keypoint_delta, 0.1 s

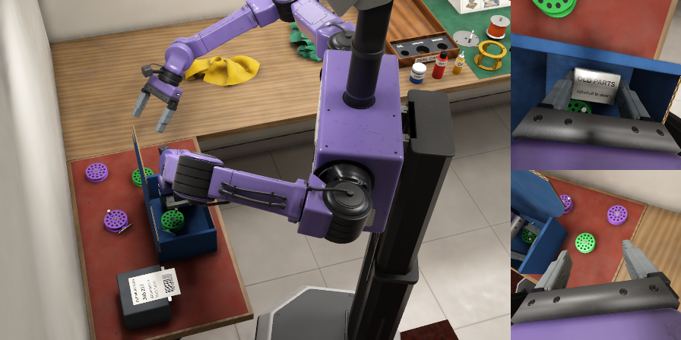R -271 1275 1293, -45 72 -53, -77 0 64, 83. L -182 1394 1111, -8 96 27, 96 0 28, 69. Base. Camera 1429, 2 75 66, 100 -3 0

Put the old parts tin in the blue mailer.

R500500500 L501513502514500505485499497
